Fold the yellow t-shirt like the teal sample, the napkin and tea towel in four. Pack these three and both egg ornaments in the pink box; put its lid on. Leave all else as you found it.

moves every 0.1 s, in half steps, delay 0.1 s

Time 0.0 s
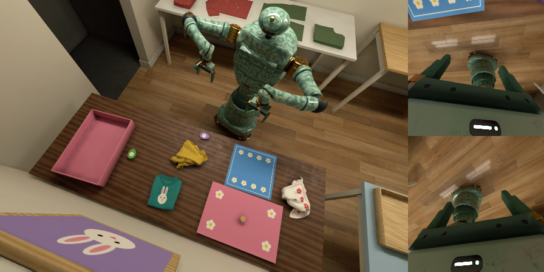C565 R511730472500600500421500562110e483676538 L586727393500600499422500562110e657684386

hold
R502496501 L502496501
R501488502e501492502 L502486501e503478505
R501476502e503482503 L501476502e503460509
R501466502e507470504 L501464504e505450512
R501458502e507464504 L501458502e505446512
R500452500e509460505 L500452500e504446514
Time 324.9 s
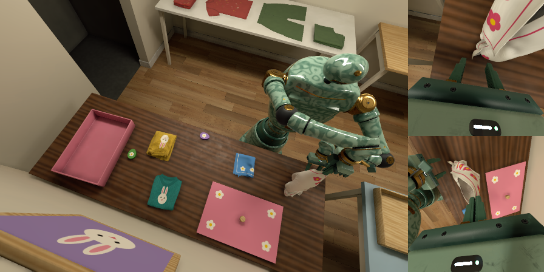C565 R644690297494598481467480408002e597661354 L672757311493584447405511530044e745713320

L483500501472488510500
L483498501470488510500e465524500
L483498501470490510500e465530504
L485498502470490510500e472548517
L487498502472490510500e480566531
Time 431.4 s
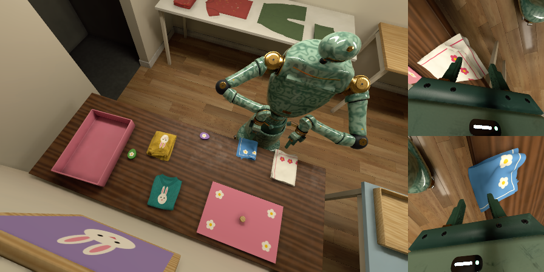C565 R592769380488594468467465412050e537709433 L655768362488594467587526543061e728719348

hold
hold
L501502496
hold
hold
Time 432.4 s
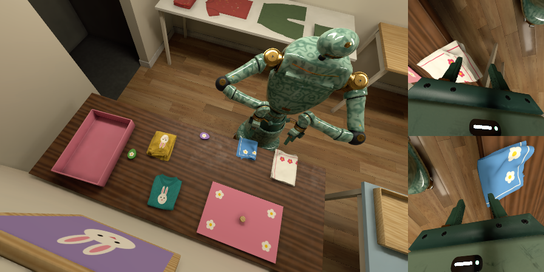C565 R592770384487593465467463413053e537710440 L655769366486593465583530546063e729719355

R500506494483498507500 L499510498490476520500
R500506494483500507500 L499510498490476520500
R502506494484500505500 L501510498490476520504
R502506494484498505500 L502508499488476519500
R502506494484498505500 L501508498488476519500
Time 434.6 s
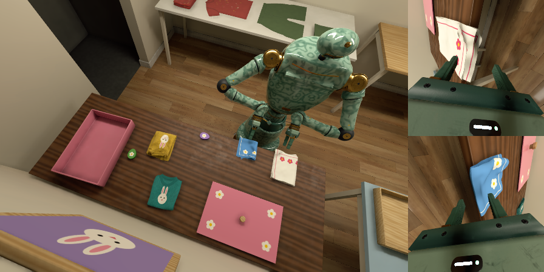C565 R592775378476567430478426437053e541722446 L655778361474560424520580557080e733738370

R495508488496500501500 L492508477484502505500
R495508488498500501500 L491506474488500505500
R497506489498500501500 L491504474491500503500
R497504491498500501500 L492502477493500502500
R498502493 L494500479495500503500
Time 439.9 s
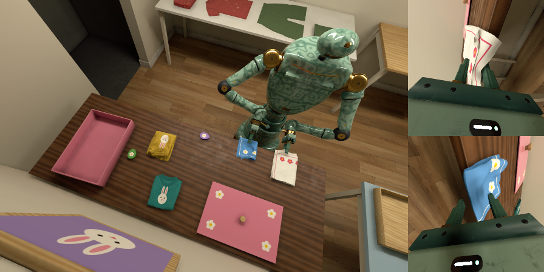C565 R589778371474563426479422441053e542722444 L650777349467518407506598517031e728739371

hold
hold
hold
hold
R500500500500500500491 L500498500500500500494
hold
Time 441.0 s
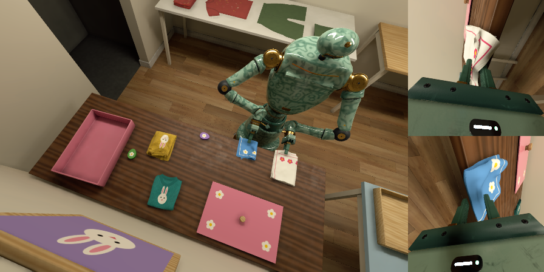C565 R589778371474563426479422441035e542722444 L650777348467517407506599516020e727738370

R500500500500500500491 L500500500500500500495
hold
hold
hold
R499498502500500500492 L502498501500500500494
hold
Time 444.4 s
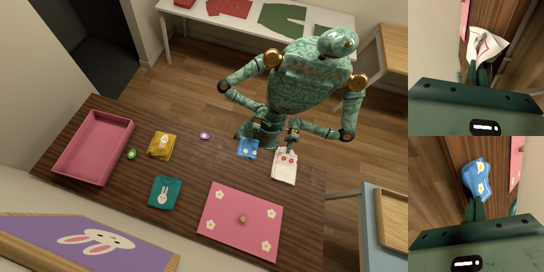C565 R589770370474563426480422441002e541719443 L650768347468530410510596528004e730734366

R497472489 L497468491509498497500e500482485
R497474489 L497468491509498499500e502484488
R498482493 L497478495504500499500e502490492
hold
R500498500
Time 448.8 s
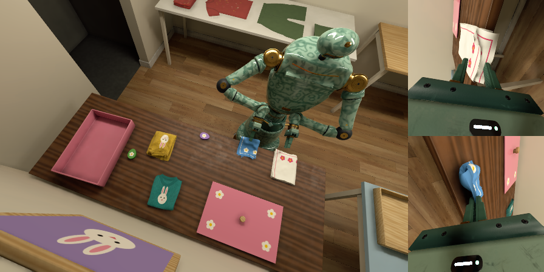C565 R588764367474562426480422441002e540716442 L654773359469537412512593535037e733740372

L497468495528500490500e505486485
L499466491530500490508e504486487
L497464489530500490500e500486487
L496466486530500490508e496486486
L495474484530500490500e492486485
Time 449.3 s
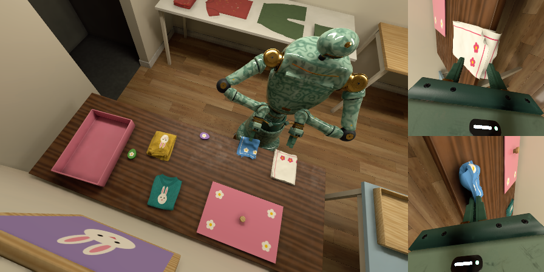C565 R588764367474562426480422441002e540716442 L653764357474562426520579558060e734736369

L497484482530498490505e490486486
L496492480530494490500
L496496478530492492505
L495500475529492494500
L494500473531492495505
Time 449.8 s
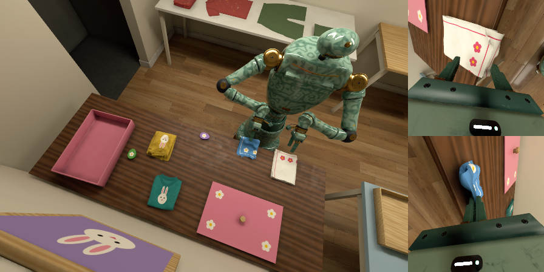C565 R588764367474562426480422441002e540716442 L652761351482581445523558578071e731733365

L491498468531490495500
L490498465530490492505
L489498461530490492500
L488498459531490495504
L487498454531492495500
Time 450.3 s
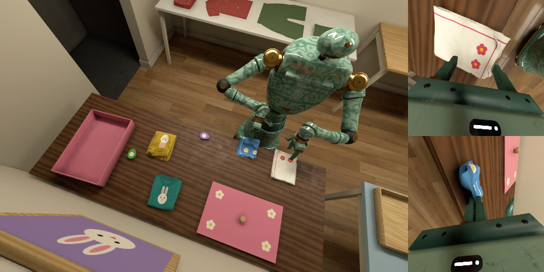C565 R588764367474562426480422441002e540716442 L649761342492595469518532593085e725727360

L486498452529492494505
L484498449529490494500
L486500452526490496500
L493500469516494496500
hold
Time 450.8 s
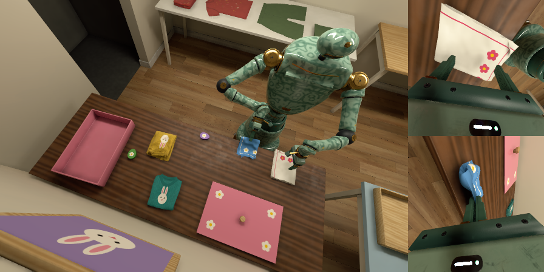C565 R588764367474562426480422441002e540716442 L645762329498600495511505599090e715720356

hold
hold
L500500500
L500502500
L501516496502498501500
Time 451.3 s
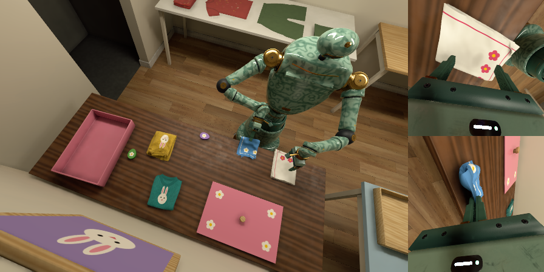C565 R588764367474562426480422441002e540716442 L645762329499600495511505599090e713719355

L504532495504496499500
L504538493504496499500
L502534494504496499500
L501530496504496499500
L503526497502496499500
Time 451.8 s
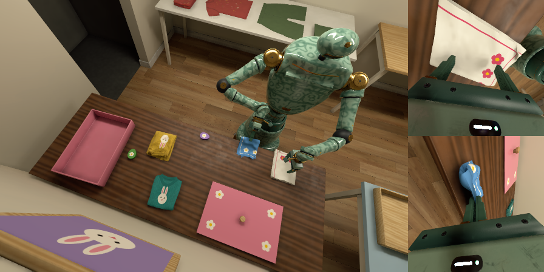C565 R588764367474562426480422441002e540716442 L646770327500600500508501600090e712722357

L501522496
L501520498
L501518498
L500516500
L500514500
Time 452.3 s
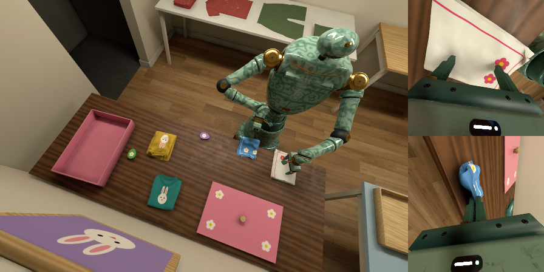C565 R588764367474562426480422441002e540716442 L646776326500600500507500600090e711724359

L500512500
L502510501
L502508501
hold
hold
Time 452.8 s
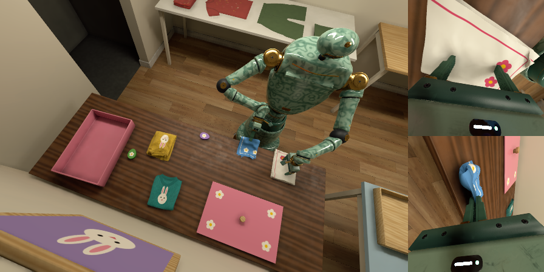C565 R588764367474562426480422441002e540716442 L646778326500600500507500600090e710726360

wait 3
L497504489500502500500
L492504477
L490504472500504500500
L490502472500506500500
L493502475500506500500
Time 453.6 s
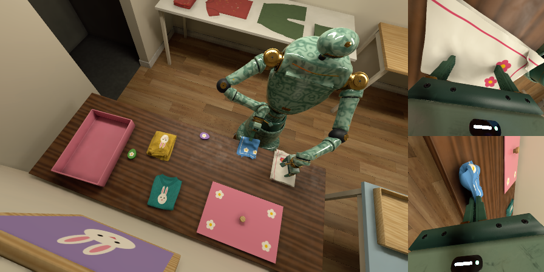C565 R588764367474562426480422441002e540716442 L645779323500600500508500600089e707724359

L493504475500508500500
L493504475500516500500
L492502477500528500500
L494502479500534500500
L493504481500534500500
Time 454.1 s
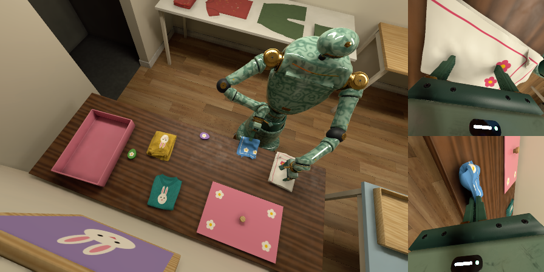C565 R588764367474562426480422441002e540716442 L642779316500600500522500598089e701721359

L497504489500534500500
L499502496500534500500
L501502498500534500500
L500504500500534500500
L499502502500534500500
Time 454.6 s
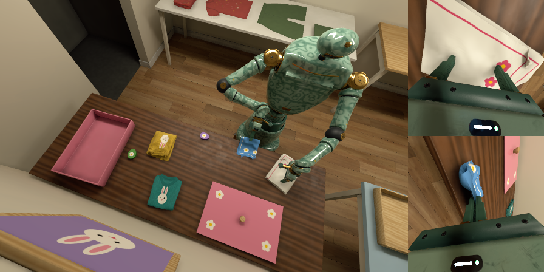C565 R588764367474562426480422441002e540716442 L641779313500600500550500586089e698719358

L499502502500536500500
L502504501500536500500
L502502501502534501500
L501502502502534501500
L499504502500534500500
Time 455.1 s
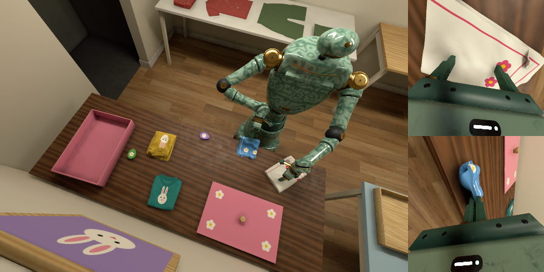C565 R588764367474562426480422441002e540716442 L641779313500600500572500569089e698719358

L501504502500534500500
L501502502500536500500
L502504501500536500500
L500504500500536500500
L500502500500534500500
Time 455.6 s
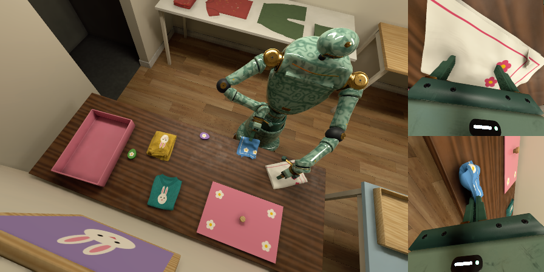C565 R588764367474562426480422441002e540716442 L641779313500600500591500541089e698719358

L502502501500532500500
L502504501500522500500
hold
hold
hold
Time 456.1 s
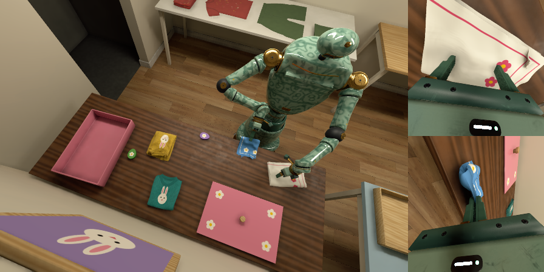C565 R588764367474562426480422441002e540716442 L641779313500600500598500520089e698719358

L501502502500514500500
L501502502500526500500
L501504502500532500500
L499504502500532500500
L501502502500534500500
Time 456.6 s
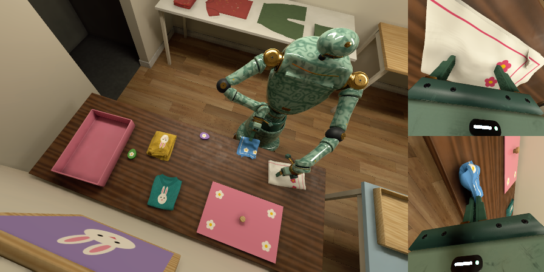C565 R588764367474562426480422441002e540716442 L641779313500600500600500506089e698719358

L501502502500534500500
L501504502500534500500
L501504504500532500500
L503502505500532500500
L503502505500534500500
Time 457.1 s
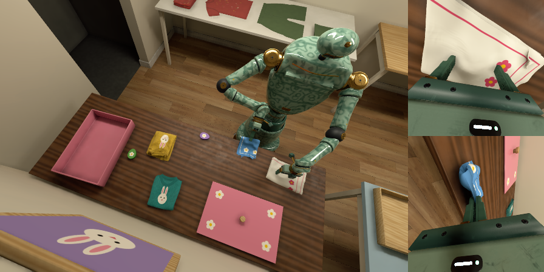C565 R588764367474562426480422441002e540716442 L641779314500600499597500477089e699719358

L503504503500534500500
L503504503500532500500
L503502505500532500500
L503504505502532499500
L503504505502534499500
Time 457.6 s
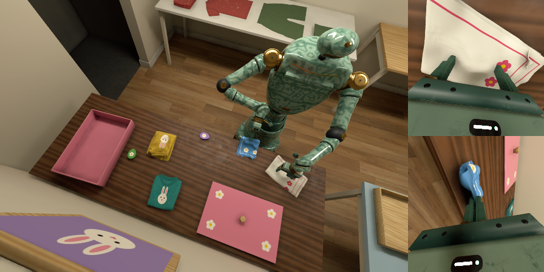C565 R588764367474562426480422441002e540716442 L642778315500600499586500450089e700720358

L504502507500534500500
L503504509500534500500
L503504509500532500500
L503504511500532500500
L505504512502532501500
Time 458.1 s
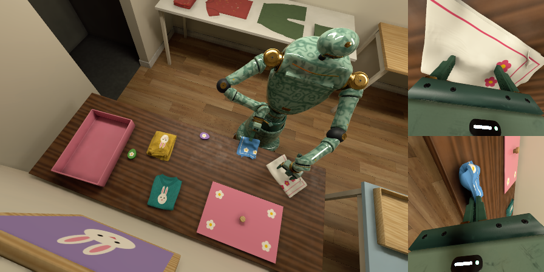C565 R588764367474562426480422441002e540716442 L642779316500600500568500427089e701720358

L505504512502534501500
L505502512500534500500
L504502514500532500500
L504504514502532501500
L506504514502532501500
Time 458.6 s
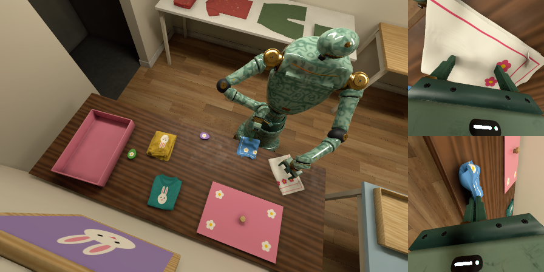C565 R588764367474562426480422441002e540716442 L643778319500600499544500410089e704722358

L505504516500532500500
L505504516501534498500
L505502518502534499500
L507504519502532501500
L507504519500528500500
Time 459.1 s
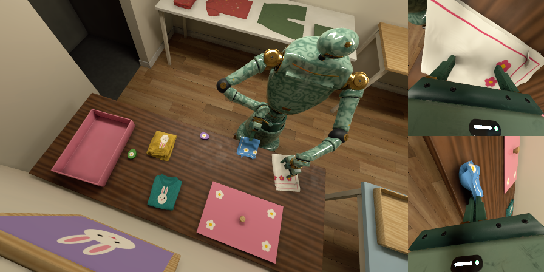C565 R588764367474562426480422441002e540716442 L644778322500600500516500401089e707723359

L507504519500524500500
L507504519502522501500
L507502512502514499500
hold
hold
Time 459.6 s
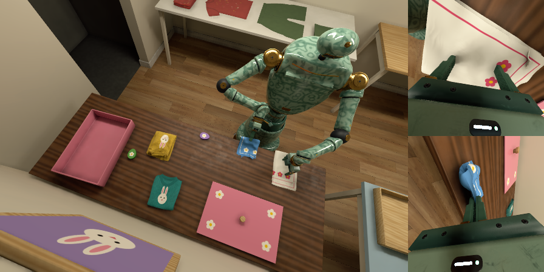C565 R588764367474562426480422441002e540716442 L646779326500600500496500400090e711725359

hold
L501490502
L499478502500498500500
L500472500500496500500
L499474502500494500500
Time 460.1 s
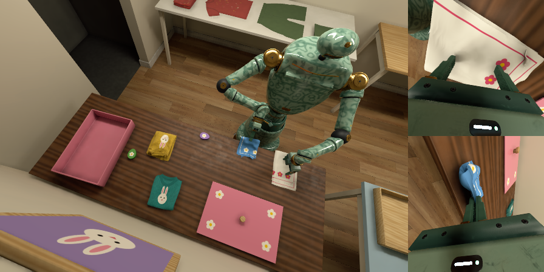C565 R588764367474562426480422441002e540716442 L646776326500600500497500400090e711724358

L501476502499484502500
L501478504497472503497
L503480509497468503500
L504482514497468503500
L505482516498466501500
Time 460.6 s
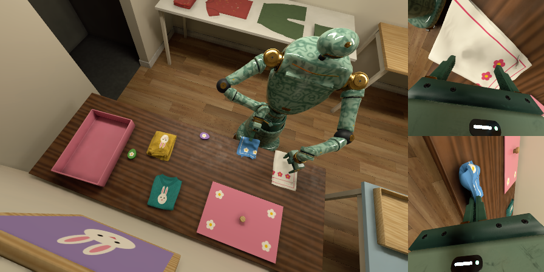C565 R588764367474562426480422441002e540716442 L646770327498600498517498401090e714722357

L507484517498466501500
L507486519495468503494
L507488519495468503494
L507490519497468503500
L507492519497466503500
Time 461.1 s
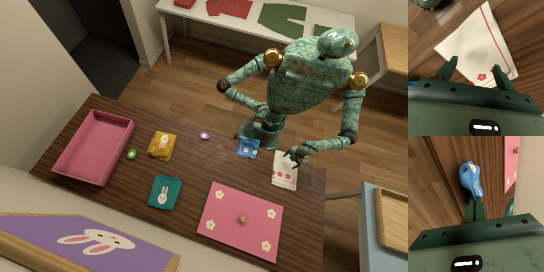C565 R588764367474562426480422441002e540716442 L648766332497600493546495411081e718721356

L507494519497466503500
L505496516496468505500
L504498516498470508500
L504500516497470510497
L504500516495468511500
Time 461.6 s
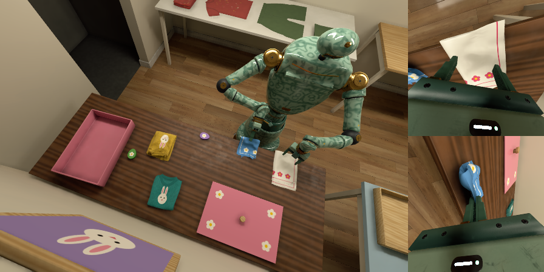C565 R588764367474562426480422441002e540716442 L649765336494599488571496429081e723721356

L504500514495468511497
L504498514495470511500
L504500514497470510500
L506500514497468510500
L504500514495470511500
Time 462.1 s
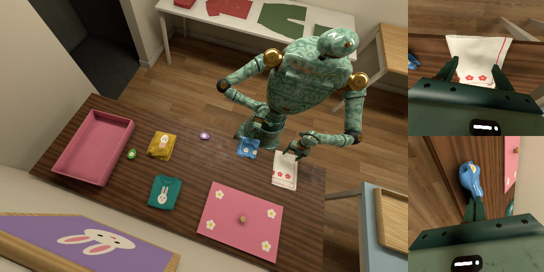C565 R588764367474562426480422441002e540716442 L650765340489598482587501450076e728723357

L504500514495470511500
L506500514495470511497
L506498514495468511500
L504500514495468511500
L504500514495470509500
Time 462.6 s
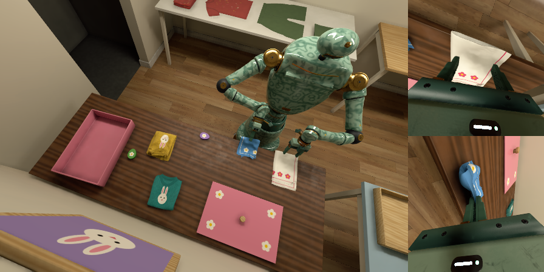C565 R588764367474562426480422441002e540716442 L652765344485595473597510480073e731725359

L506500514495470509500
L506500514495468511500
L507502512495468511497
L507502512496470511500
L504500514496470511500
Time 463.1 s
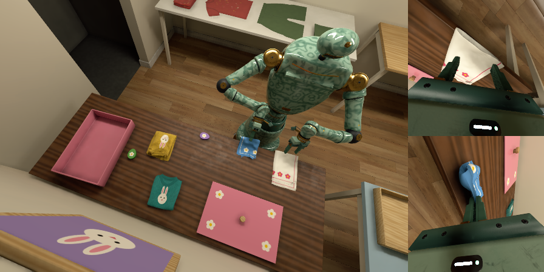C565 R588764367474562426480422441002e540716442 L653766347484592464598520508070e733728361

L504500514495470511500
L504500514493472515500
L504502514492474519500e512524522
L504502514494476521497e517526526
L503504511493478523500
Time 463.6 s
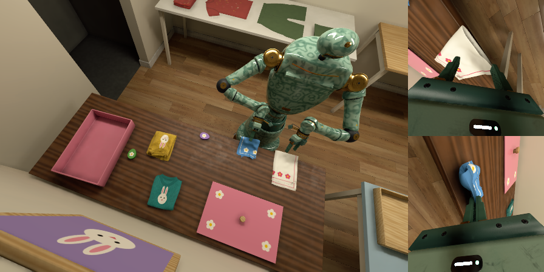C565 R588764367474562426480422441002e540716442 L654766351482587455589534531070e734732365

L503506511493478523500
L502506513491478522500
L504506514491478522500
L504508514493478523500
L505510512493476523500
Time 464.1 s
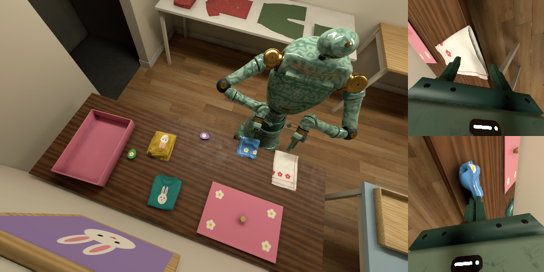C565 R588764367474562426480422441002e540716442 L655768354474579445571554545067e739738372

L505512512491476522500
L504512514491478522497
L504512514491478522500
L505512512493478523500
L505514512493478523500
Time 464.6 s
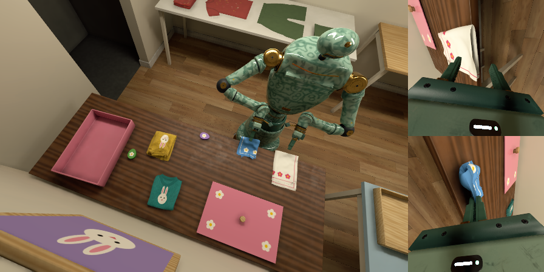C565 R588764367474562426480422441002e540716442 L656771357471569434547571553064e742744380

L507514512493476523500
L506514514491476522500
L505512512492478520500
L502508507496488513500
L501502502
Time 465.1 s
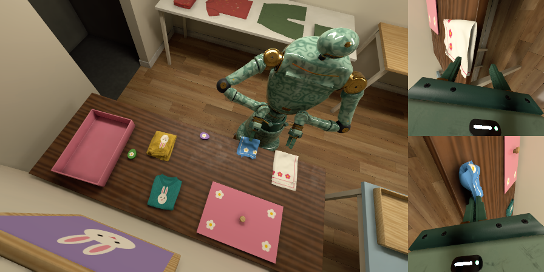C565 R588764367474562426480422441002e540716442 L658774360473559424522581555064e744749389

L502500501500500500500e500498494
Le498498493
hold
L499500498498500499497
L498504487495500503500
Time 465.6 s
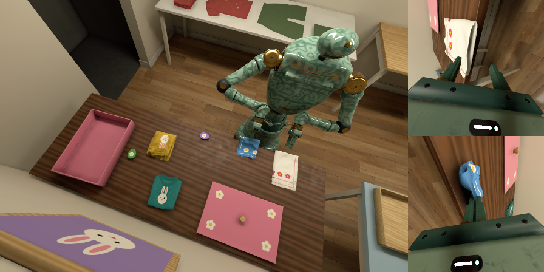C565 R588764367474562426480422441002e540716442 L658775360473558423519581555063e744749389

L496506474491500503500
L495506469489500503500
L494508471488500505496
L492506477491500503500
L494504479493500502497
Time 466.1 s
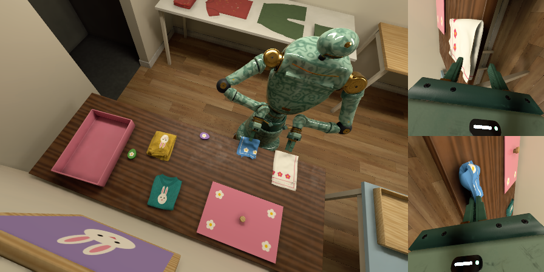C565 R588764367474562426480422441002e540716442 L656777353471550419516586547057e744747386

L493504481496500501500
L493504481496500501500
L493502481495500503500
L496502486
L498500493498500501500
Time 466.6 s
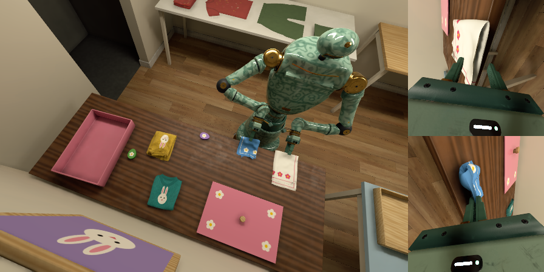C565 R588764367474562426480422441002e540716442 L654778348471546416515589543054e742747384

L499500498498500499497
L500500500500500500500
hold
hold
hold
L499498502500500500492
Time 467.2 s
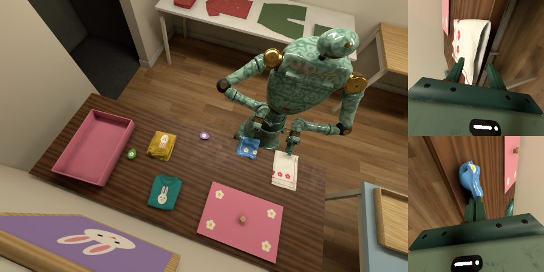C565 R588764367474562426480422441002e540716442 L654778347471546416515589543051e742746384

hold
hold
hold
L500500500500500500491
hold
hold
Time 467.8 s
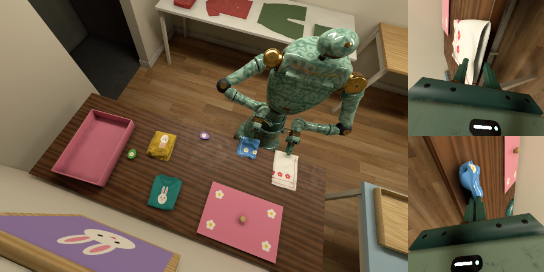C565 R588764367474562426480422441002e540716442 L654778347471546416515589543034e742746384

hold
L502498501500500500491
hold
hold
hold
L499500502500500500492
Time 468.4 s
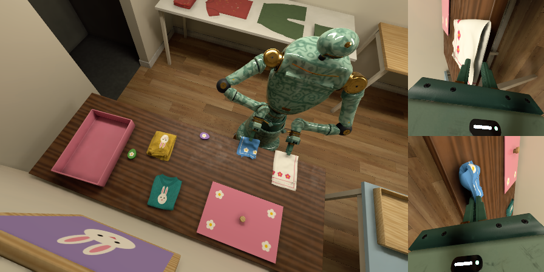C565 R588764367474562426480422441002e540716442 L654778347471546416515589543025e742746384

hold
L500500500
hold
L500500500500500500492
hold
hold
